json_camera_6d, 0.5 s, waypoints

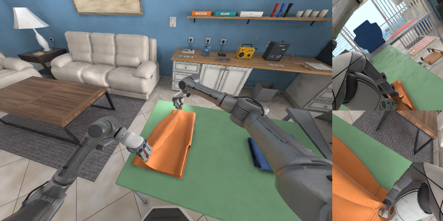R 102 -20 837, 22 77 59, -89 -9 44, 0, tips 18 47 134, 18 62 135, 5 57 136, -11 54 132. L -102 227 538, 35 76 54, -87 5 50, 0, tips 17 -40 135, 27 -55 136, 7 -55 137, -11 -51 132. Base. Camera 637, 0 -73 -69
{"right": {"position": [0.102, -0.020, 0.837], "rotation": [-0.397, 0.628, -0.670, -0.891, -0.089, 0.445], "gripper": 0.000, "thumb": [0.018, 0.047, 0.134], "index": [0.018, 0.062, 0.135], "middle": [0.005, 0.057, 0.136], "ring": [-0.011, 0.054, 0.132]}, "left": {"position": [-0.102, 0.227, 0.538], "rotation": [-0.352, 0.642, -0.681, -0.867, 0.051, 0.496], "gripper": 0.000, "thumb": [0.017, -0.040, 0.135], "index": [0.027, -0.055, 0.136], "middle": [0.007, -0.055, 0.137], "ring": [-0.011, -0.051, 0.132]}, "base": [0.000, 0.000, 0.000]}

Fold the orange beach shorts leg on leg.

{"right": {"position": [0.094, -0.011, 0.849], "rotation": [-0.397, 0.629, -0.668, -0.882, -0.060, 0.468], "gripper": 0.000, "thumb": [0.022, 0.083, 0.114], "index": [0.021, 0.042, 0.126], "middle": [0.006, 0.046, 0.130], "ring": [-0.011, 0.054, 0.131]}, "left": {"position": [-0.121, 0.242, 0.560], "rotation": [-0.357, 0.640, -0.680, -0.842, 0.095, 0.531], "gripper": 0.000, "thumb": [0.022, -0.080, 0.115], "index": [0.019, -0.032, 0.124], "middle": [0.005, -0.040, 0.129], "ring": [-0.011, -0.052, 0.132]}, "base": [0.000, 0.000, 0.000]}
